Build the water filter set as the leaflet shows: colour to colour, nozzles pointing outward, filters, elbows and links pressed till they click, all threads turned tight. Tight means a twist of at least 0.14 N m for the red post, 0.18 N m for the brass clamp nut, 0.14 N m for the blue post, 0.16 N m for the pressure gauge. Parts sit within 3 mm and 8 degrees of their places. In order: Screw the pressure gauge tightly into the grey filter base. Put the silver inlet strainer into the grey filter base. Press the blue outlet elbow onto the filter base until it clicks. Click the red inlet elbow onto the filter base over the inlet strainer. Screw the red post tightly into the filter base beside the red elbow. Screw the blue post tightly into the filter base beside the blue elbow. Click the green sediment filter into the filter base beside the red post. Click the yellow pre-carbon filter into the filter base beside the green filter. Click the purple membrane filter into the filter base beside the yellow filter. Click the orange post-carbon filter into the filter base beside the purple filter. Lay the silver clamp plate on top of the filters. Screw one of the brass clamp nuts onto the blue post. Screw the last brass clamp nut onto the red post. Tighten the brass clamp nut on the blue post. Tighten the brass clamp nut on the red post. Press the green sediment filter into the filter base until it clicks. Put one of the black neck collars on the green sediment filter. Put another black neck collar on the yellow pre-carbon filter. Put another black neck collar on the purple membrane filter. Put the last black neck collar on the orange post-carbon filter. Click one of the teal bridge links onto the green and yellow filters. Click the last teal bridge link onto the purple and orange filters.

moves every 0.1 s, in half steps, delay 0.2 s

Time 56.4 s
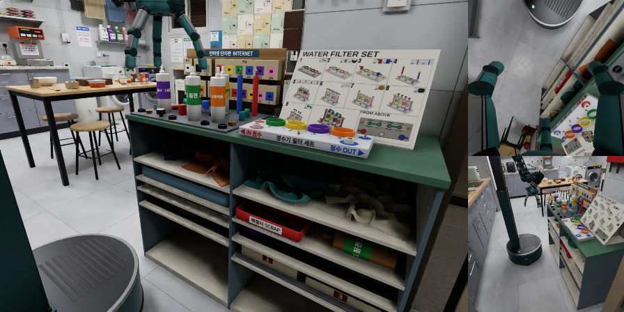C521 R462501401500600500556500583148t500416653i573542653m427542653e408451430

hold
R500494503500494500500t500506500i495497500m505497500
R499488507500484500500t500512500i490494500m510494500
R498486530500470500500t500511500i490494500m510494500
R495488561498460499500t500509500i491495500m509495500
R494492594498456499500t500506500i491495500m509495500
R492494619500458500500t500505500i491495500m509495500
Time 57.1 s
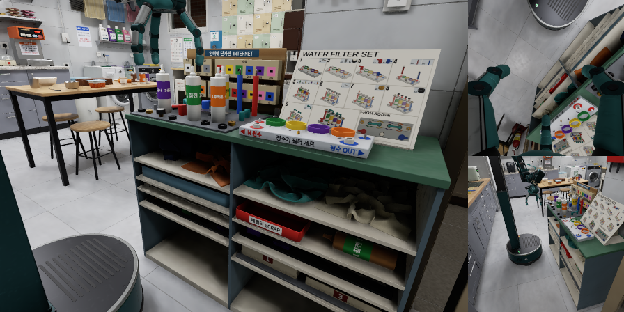C521 R462499405500600500543500590128t500428653i562536653m438536653e406453431

R487494630502458501500t500505500i491495500m509495500
R483494632502452501500t500507500i491495500m509495500
R477494630502446501500t500508500i491495500m509495500
R473492629502440501500t500508500i490494500m510494500
R470488629502438501500t500508500i490494500m510494500
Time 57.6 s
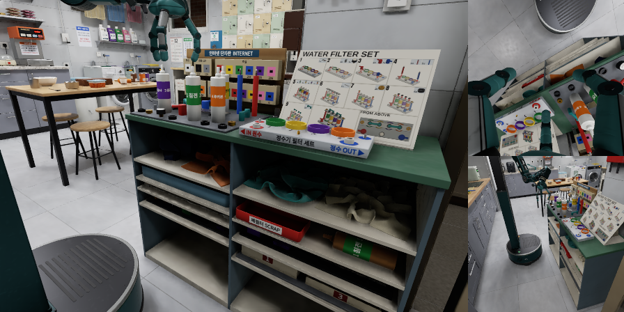C521 R459497436500600499503501600101t500437653i549528653m451528653e397458444

R470488629501438498500t500508500i490494500m510494500
R470488629501444498500t500508500i489494500m511494500
R471486627502452501500t500509500i491495500m509495500
R476486621502462501500t500512500i495497500m505497500
R478488610503470500500t500512500i497498500m503498500
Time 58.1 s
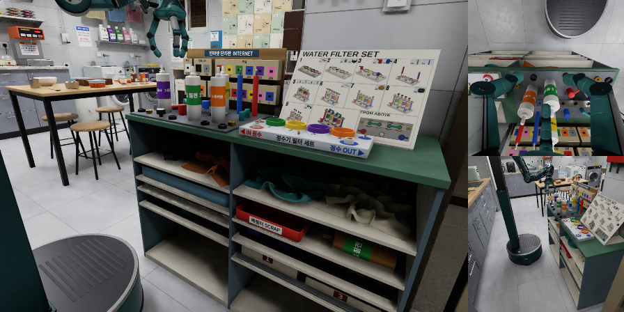C521 R450494470501600499451501587070t500450653i534520653m466520653e388460455

R482496584503480500500t500502499i497498499m503498499
R488504555502488501500t500512496i482490493m518490493
R494506529502492501500t500504500i499500500m501500500
Rt500510498i492495497m508495497
Rt500499502i509505503m491505503
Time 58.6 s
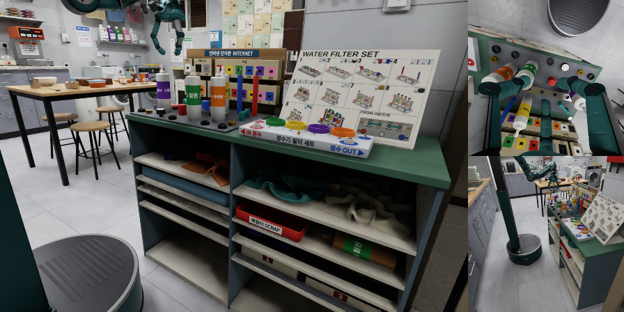C521 R446493493500600499434500575040t500465651i522513650m478513650e388458465

hold
hold
R499498502500496500500
R497492500500488500500
R490500502500474500500
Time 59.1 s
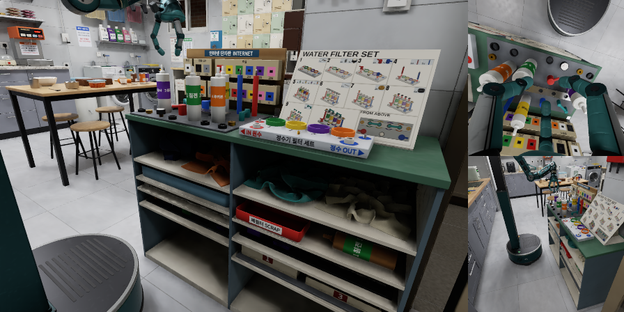C521 R446493493500600500433500574051t500466653i529517652m471517652e388458465

R482520506500462500500
R469548508500452500500
R457570508500446500500
R447588507500442500500
R443598509500438500500
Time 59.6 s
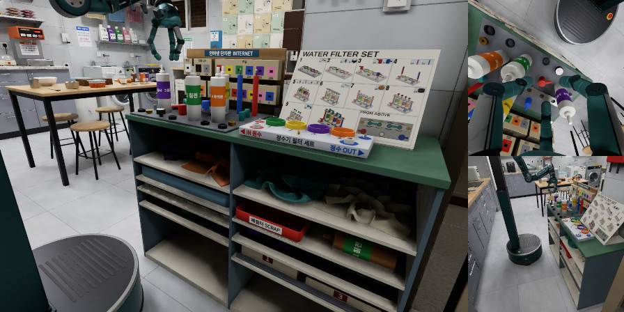C521 R441499495500600500414500550052t500466653i530517653m470517653e382461461

R452600517501438498500
R467598530503440500500
R482588537503446500500
R492576538502452501500
R498558530500464500500
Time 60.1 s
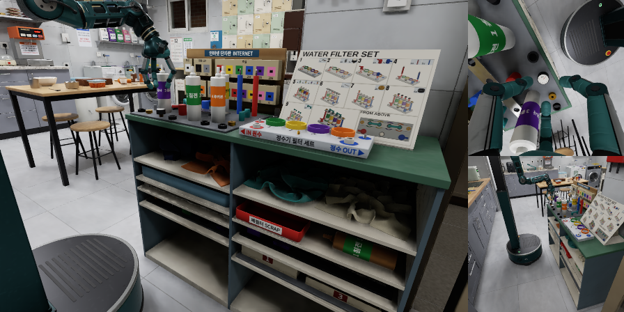C521 R429524499500600499400500498052t500466653i530517653m470517653e369465450

R502540520501476498500
R501522508501486498500
R499508502
hold
hold
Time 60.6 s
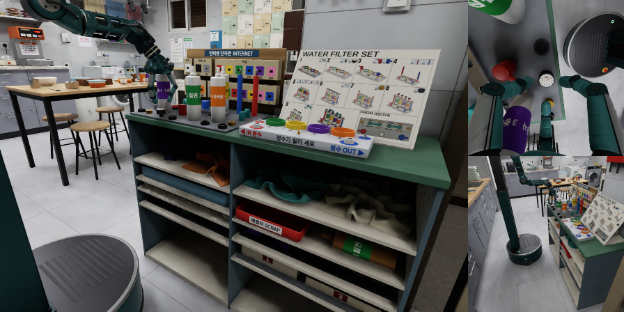C521 R429536505500600499404500473052t500466653i530517653m470517653e370465451

hold
hold
hold
R500518500502500501500
R498536499
R498542499
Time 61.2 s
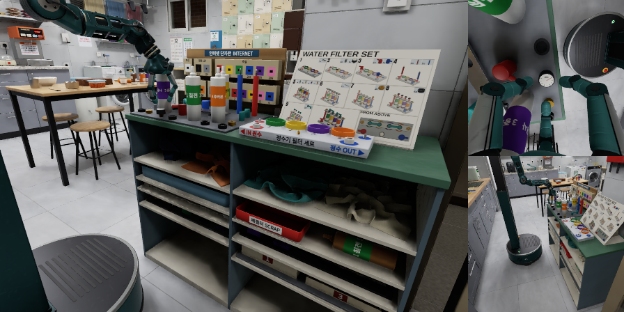C521 R429536505500600500404500473052t500466653i530517653m470517653e370465451

R500538500501500498500t500504500i497498500m503498500
R502528501t500506500i495497500m505497500
R500518500t500506500
R500508500t500506500i495497500m505497500
Rt500506500i495497500m505497500
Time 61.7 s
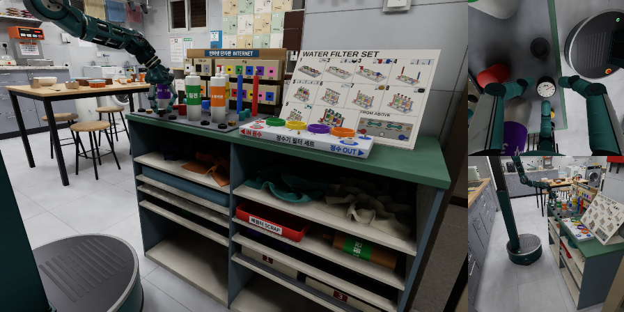C521 R428545505500600500404500473046t500469653i527516653m472516653e371465453

Rt500506500i495497500m505497500
Rt500506500i495497500m505497500
Rt500500499i500500499m505497500
Rt500506497i493496497m506496497
Rt500514493i482490491m516491491
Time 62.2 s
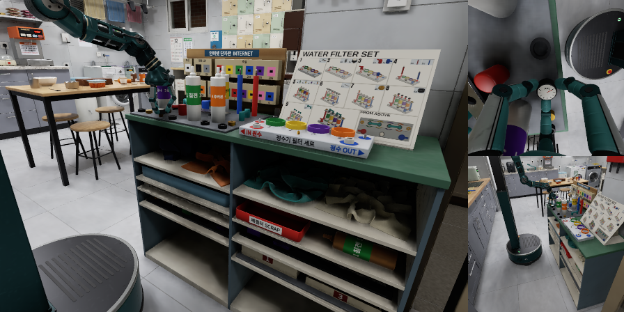C521 R428546505500600501404500473032t500477653i522513653m479512653e371465453

Rt500518492i479488489m519489489
Rt500516493
hold
R500496500
R500484500
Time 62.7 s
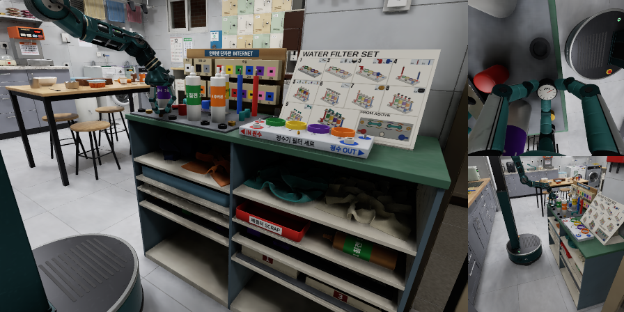C521 R428546505500600501404500473029t500478652i521512652m481511652e371465453

R494472500500498500500
R468470504500492500500
R435478508500486500500
R402486511500484500500t500517493i479487489m519489490
R382492516500484500500t500519492i476486487m522488488
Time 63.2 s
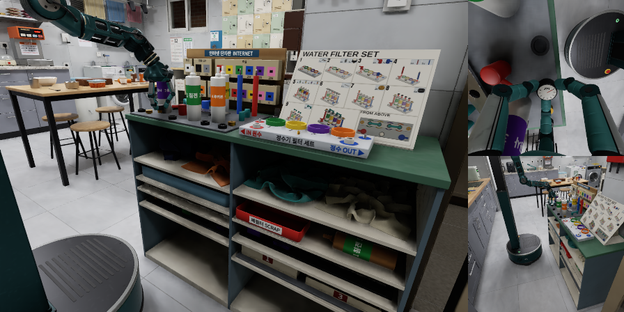C521 R426541505500600501404500471029t500478652i521512652m481511652e369465450

R374494516500480500500t500521490i474484484m524486485
R372494518502476501500i473484483m525486484
R371494519500470503500t500521489i473484483m525486484
R371494519500466503500
R371490519499462502500
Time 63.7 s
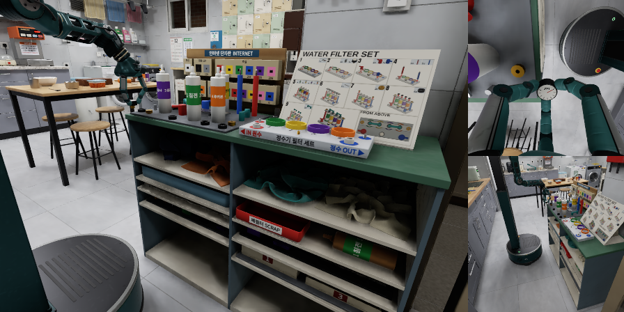C521 R396539509501600501411501455029t500479652i521512652m481511652e360466439

R370488518499458502500
R369486515500452503500
R370484511500446503500
R371478504500442503500
R374476501500440503500
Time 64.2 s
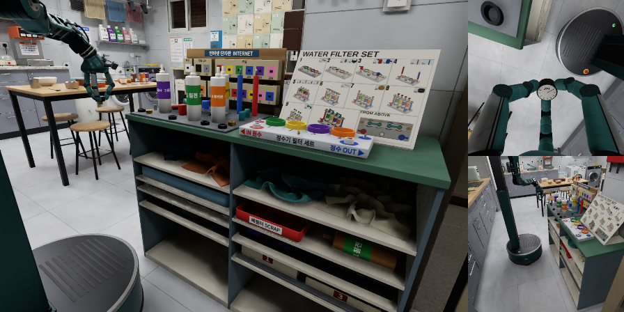C521 R363536513501600501433501426029t500479652i521512652m481511652e361466436

R383476499500444503500
R400480497499450502500
R429490498499466502500
R453500500499484502500
R476504501499494502500t500519491i476485486m522488487
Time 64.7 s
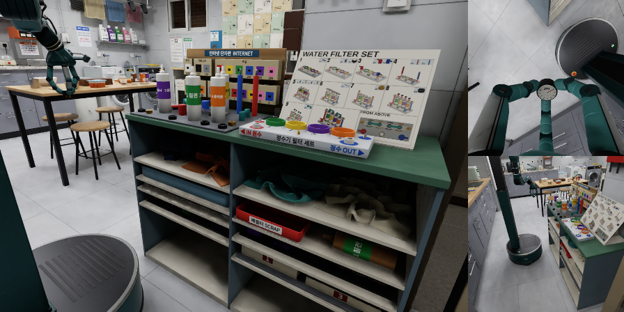C521 R332530513501600501476501403029t500479652i521512652m481511652e362466439

Rt500515494i480487490m518491491
Ri480487490m518491491
Ri480487490m518491491
Ri480487490m518491491
Ri480487490m518491491 B500500496
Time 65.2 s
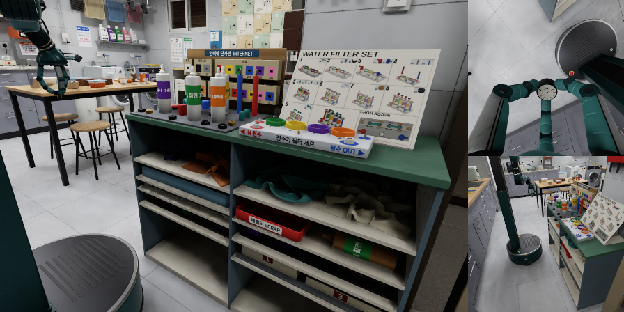C521 R326530513500600500484500401029t500478652i521512652m481511652e360466441

Ri480487490m518491491 B500500488
Ri480487489m518491491 B500500477
R503500500i480487489m518491491 B500500468
Ri480487489m518491491 B500500459
Ri480487489m518491491 B500500451
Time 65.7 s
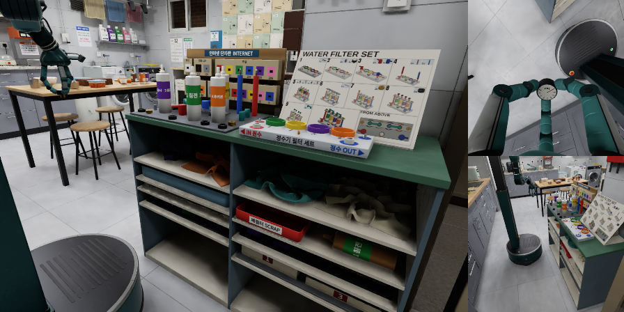C521 R330530514500600500480500402029t500478653i521512652m481511652e361466441

Ri480487489m518491491 B500500444
Ri480487489m518491491 B500500438
Rt501516493i480487489m518491491 B500500432
Ri480487489m518491491 B500500426
Ri480487489m518491491 B500500422
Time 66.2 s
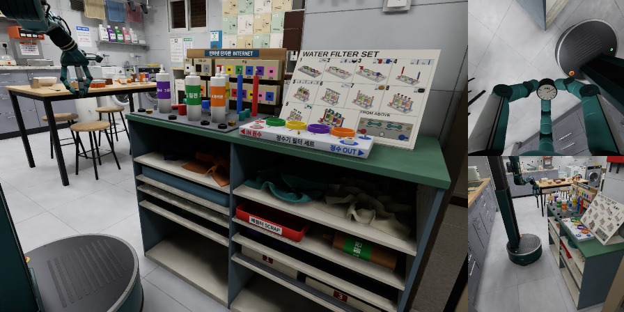C521 R348530516500600500461500408029t500478653i521512652m481511652e364466438

Ri480486489m518491491 B500500419
R502498501i480486489m518491491 B500500416
Ri480486489m518491491 B500500415
Ri480486489m518491491 B500500414
Ri481486489m518491491 B500500415
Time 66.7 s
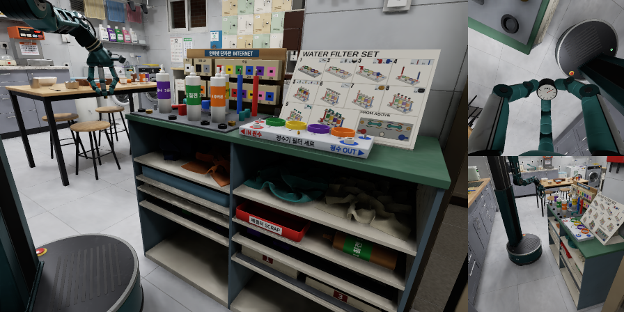C521 R375530513500600500436500423029t500478652i521512652m481511652e367466434

Ri481486489m518491491 B500500417
Ri481486489m518492491 B500500420
Ri481486489m518492491 B500500424
Ri481486489m518492491 B500500429
Rt501515493i481486489m518492491 B500500435
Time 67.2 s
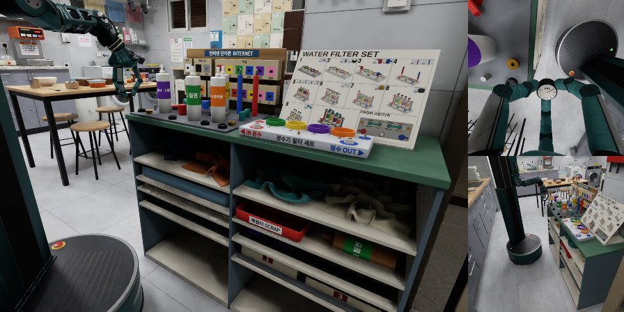C521 R400530501500600500416500446029t500478652i521512652m481511652e369466428

R498500500t501515493i481486489m518492491 B500500441
Rt501516493i481486489m518492491 B500500448
Rt501515493i481486489m518492491 B500500456
Rt501515493i481486489m518492491 B500500465
Rt501515493i481486489m518492491 B500500474
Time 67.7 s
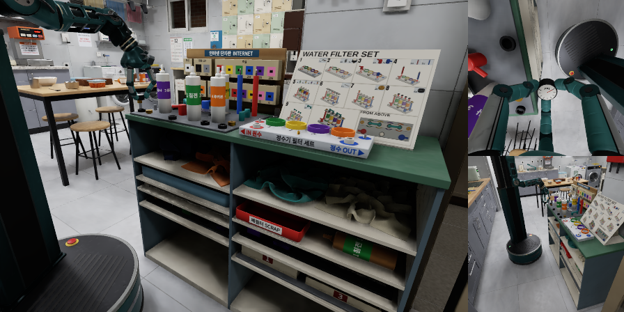C521 R415530488500600500406500465029t500478652i521512652m481511652e370466423

Rt501515493i481486489m518492491 B500500483
R498500501t501515493i481486489m518492491 B500500492
Rt501515493i481486489m518492491 B503500497
Rt501515493i481486489m518492491 B510500496
Rt501515493i481486489m518492491 B519500491
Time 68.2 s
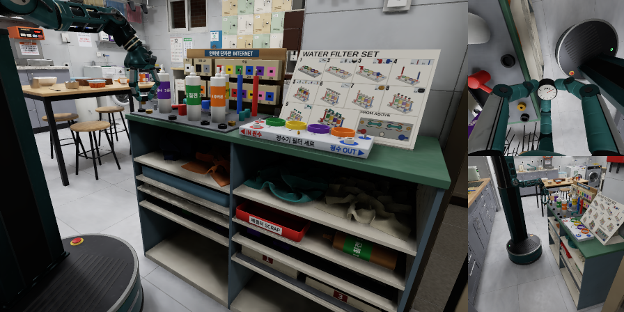C521 R420530483500600500404500472029t500478652i521512652m481511652e370466422

Rt501515493i481486489m518492491 B528500486
Rt501515493i481486489m518492491 B536499482
Rt501515493i480486489m518492491 B543499478
Rt501515493i480486489m518492491 B550499475
R502500499t501515493i480485489m518492491 B556499473
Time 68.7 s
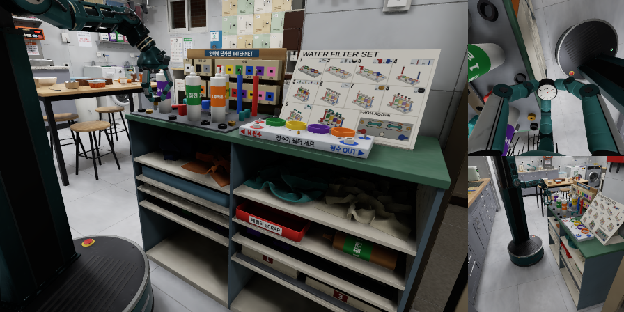C521 R435530478500600500403500477029t500478652i521512652m481511652e380466419

Rt501515493i480485489m518492491 B561498469
Rt501515493i480485489m518492491 B566498467
Rt501515493i480485489m518492491 B569498466
Rt501515493i480485489m518492491 B572498466
Rt501515493i480485489m518492491 B573497464
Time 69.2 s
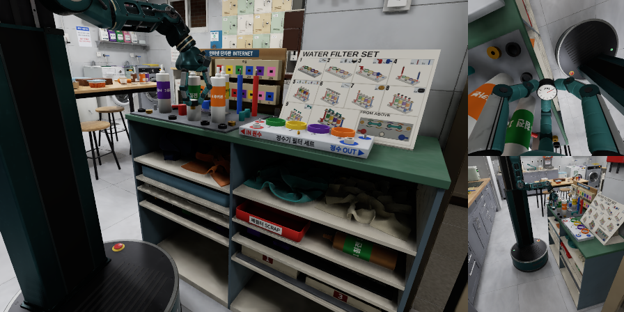C521 R471530462500600500401500487029t500478652i521512652m481511652e409466410

Rt501515493i480485488m518492491 B573497464
Rt501515493i480485488m518492491 B572497465
Rt501515493i480485488m518492491 B570498467
Rt501515493i480485488m518493491 B567498468
Rt501515493i480485488m518493491 B563498469
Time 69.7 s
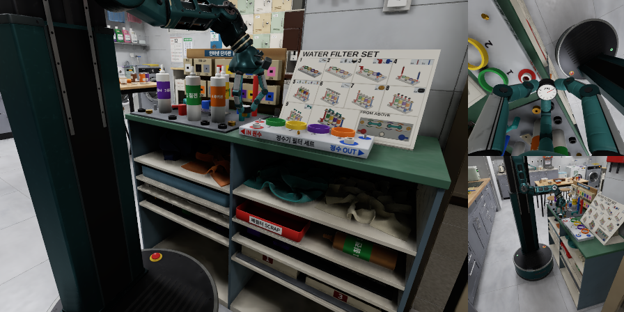C521 R513531437500600500400500501029t500478652i521512652m481511652e444466394

Rt501515493i480485488m518493491 B559498471
Rt501515493i480485488m518493491 B553498474
Rt501515493i480485488m518493491 B547499478
Rt501515493i480485488m518493491 B539499482
Rt501515493i480485488m518493491 B531499486
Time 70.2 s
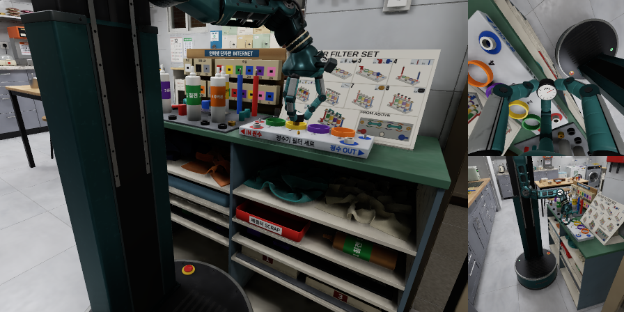C521 R544531413500600500401500511029t500478652i521512652m481511652e471466377

Rt501515493i480485488m518493491 B523499488
Rt501515493i480485488m518493491 B515499494
Rt501515493i480485488m518493491
R497498503t501515493i480485488m518493491
Rt501515493i480485488m518493491
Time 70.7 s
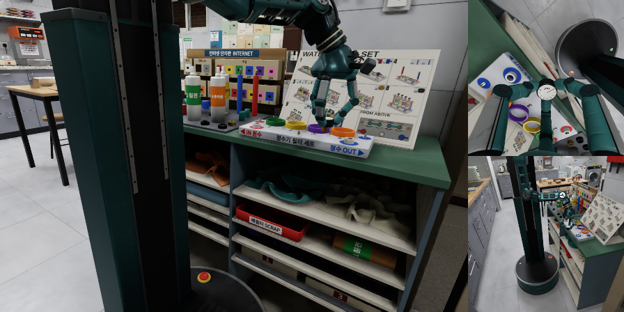C521 R556531402500600500401500515029t500478652i521512652m481511652e484466368

Rt501515493i480485488m518493491
Rt501515493i480485488m518493491
Rt501515493i480485488m518493491
Rt501515493i480485488m518493492
Rt501515493i480485488m518493492
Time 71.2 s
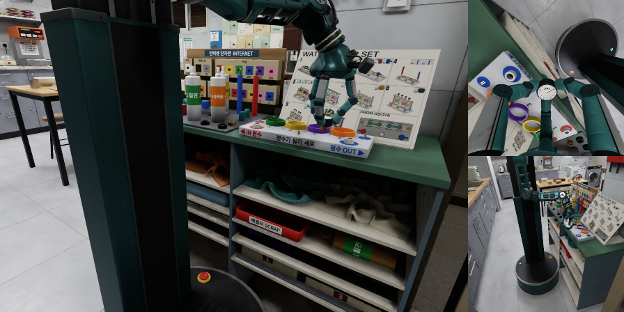C521 R555530403500600500401500515029t500478652i521512652m481511652e484466368

Rt501515493i480485488m518493492
Rt501515493i480485488m518493491
Rt501515493i480485488m518493491
R498496506500498500500t501515493i480485488m518493491 B500500500
R493490518500494500500t501515493i480485488m518493492
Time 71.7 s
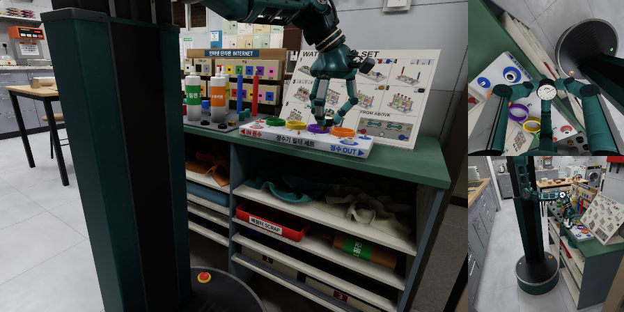C521 R555530403500600500401500515029t500478652i521512652m481511652e484466368

R485496542500486500500t501515493i480485488m518493492
R476508571500474500500t501515493i480485488m518493492
R470516590500470500500t501515493i480485488m518493492
R470514593500472500500t501517492i479484487m519492490
R475512579502478501500t501519491i476482485m522491489
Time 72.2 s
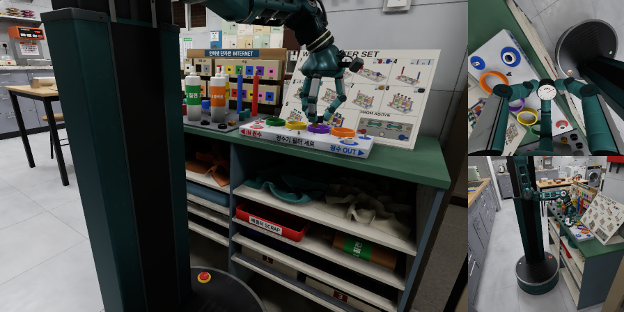C521 R552531413500600500400500502029t500478652i521512652m481511652e485466369

R484514552502486501500t501521490i474481483m524489487
R492512528t501522489i473481482m525489486
R497506510502498501500t501521489i473481482m525489486
R499500502t501521489i473481482m525489486
Rt501521489i473481482m525489486
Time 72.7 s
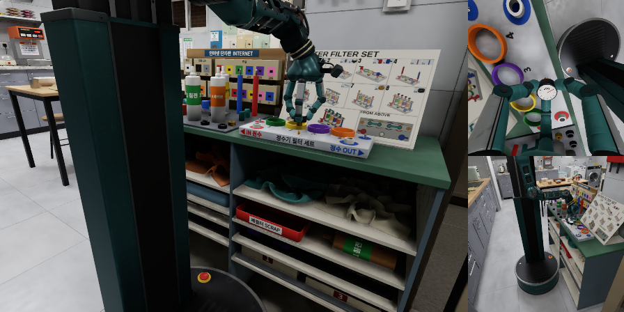C521 R547534428500600500401500488029t500479652i521512652m481511652e489466375

Rt501521490i474481483m525489486
Rt501521490i474481483m525489486
Rt501521489i473481482m525489486
Rt501521489i473481482m525489486
Rt501521489i473481482m525489486
Rt501521490i474481483m525489486
Rt501521490i474481483m525489486
R502506501t501521489i473481482m525489486
R502516501t501521489i473481482m525489486
R502520501498500499500t501521489i473481482m525489486
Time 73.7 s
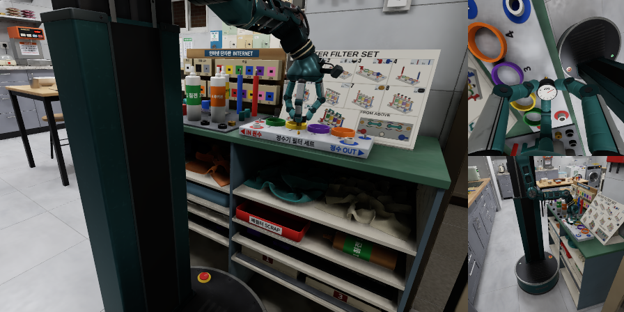C521 R547534428500600500401500488029t500479652i521512652m481511652e489466375

R503516500t501521489i474481482m525489486
R502512501t501521489i474481482m525489486
R500512500t501521489i474481483m525489486
R500510500t501521489i474481483m525489486
Rt501521489i474481483m525489486
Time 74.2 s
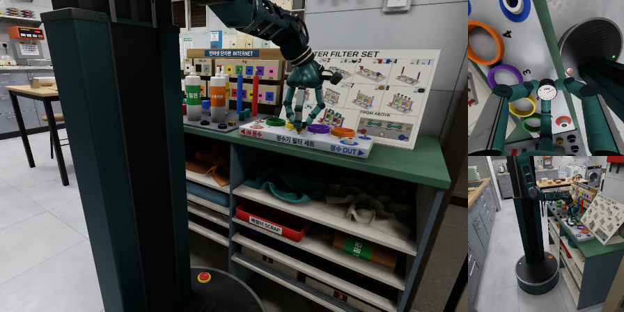C521 R547538429500600499401500488029t500479652i521512652m481511652e490465376

Rt501521489i474481483m525489486
Rt501521489i474481483m525489486
Rt501521489i474481483m525489486
Rt501521489i474481483m525489486
Rt501521489i474481483m525490486
Rt501521489i474481483m525490486
Rt501521489i474481483m525490486
R501502498500526500500t501521490i474481484m525490487
R501502498500570500500t501521490i474481484m525490487
R501502498500604500500t501521489i474481483m525490486
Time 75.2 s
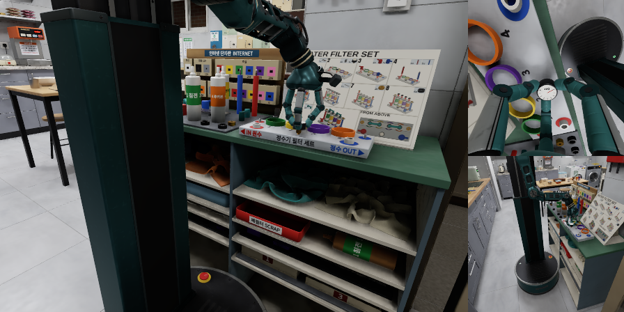C521 R547539429500600500401500490029t500479652i521512652m481511652e490465376

R501502498500616500500t501521489i474481483m525490486
R500502497500618500500t501521489i474481483m525490486
R498502499500618500500t501521490i474481484m525490487
R498502499500618500500t501521490i474481484m525490487
R498502499499618502500t501521490i474481484m525490487
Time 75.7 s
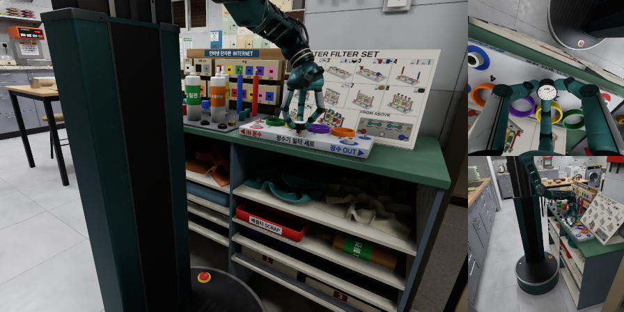C521 R547539428501600501433500574029t500479652i521512652m481511652e498462388

R498502499500618503500t501521489i474481483m525490486
R498502499502618501500t501521489i474481483m525490486
R497502500502618501500t501521490i474481484m525490487
R499500502502618501500t501521490i474481484m525490487
R499500502502618501500t501521490i474481483m525490487
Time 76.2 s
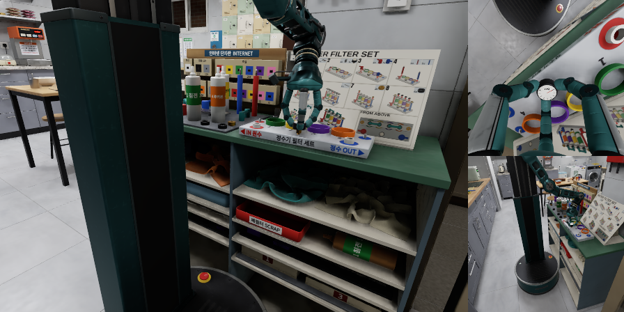C521 R547539428501600500532499595029t500479652i521512652m481511652e511455399

R499502502502618501500t501521490i474481483m525490487
R499502502502618501500t501521490i474481483m525490487
R500500503500618500500t501521490i474481483m525490487
R500500503501618498500t501521489i474481483m525490486
R500502503501616498500t501521490i474481483m525490487
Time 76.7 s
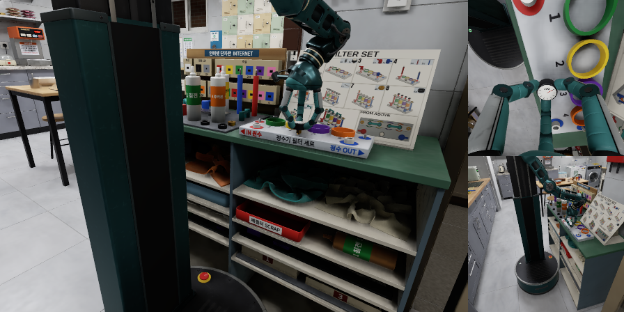C521 R546539428500600500598500518029t500479652i521512652m481511652e517454395

R500500503503616500500t501521489i473481482m525490486
R500500503503618500500t501521489i473481482m525490486
R502500504501618498500t501521490i474481483m525490487
R503500503501618498500t501521490i474481483m525490487
R503500503501616498500t501521490i474481483m525490487
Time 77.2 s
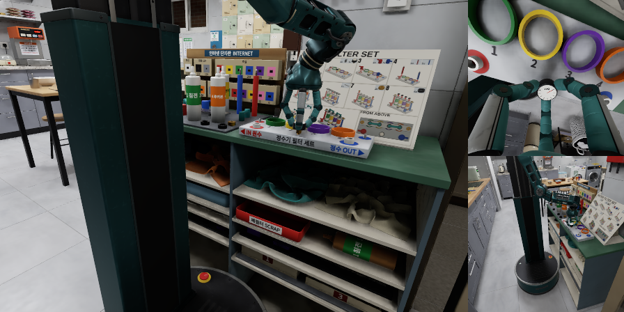C521 R546539428500600500564500423029t500479652i521512652m481511652e506462382

R502500501501614498500t501521490i473481483m525490487
R502500501501606498500t501521490i474481483m525490487
R502500501501594498500t501521490i474481483m525490487
R503500500501584498500t501521490i474481483m525490487
R502500501500564500500t501511495i486490493m513495494
